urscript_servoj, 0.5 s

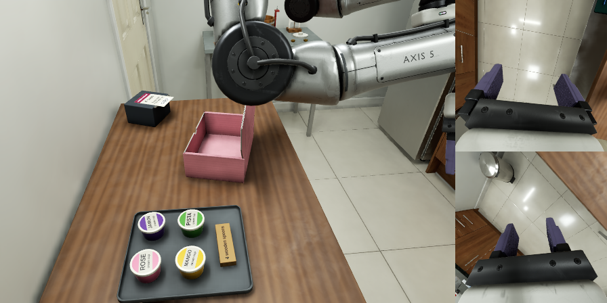R joints 13 21 -28 98 1 -101 125, 466 -274 1120, 17 -37 -92, -96 13 -23, 52. L joints 1 11 -4 108 27 -86 126, 452 219 1140, 33 -30 -89, -86 -49 -15, 94. Torso joints 733. Base. Camera 284 -740 1401, -34 74 -58, 92 40 -1
servoj([0.2259, 0.3740, -0.4808, 1.7174, 0.0201, -1.7565, 2.1816]) # right
rq_move(115) # right
servoj([0.0150, 0.1935, -0.0611, 1.8866, 0.4689, -1.4978, 2.2074]) # left
rq_move(0) # left
set_torso([0.733])
set_base([0.000, 0.000, 0.0000])

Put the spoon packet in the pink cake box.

servoj([-0.0507, 0.5289, -0.5250, 1.8827, 0.0079, -1.6216, 2.1506]) # right
servoj([0.0141, 0.1934, -0.0614, 1.8860, 0.4680, -1.4961, 2.2070]) # left
set_base([0.000, 0.000, -0.0001])
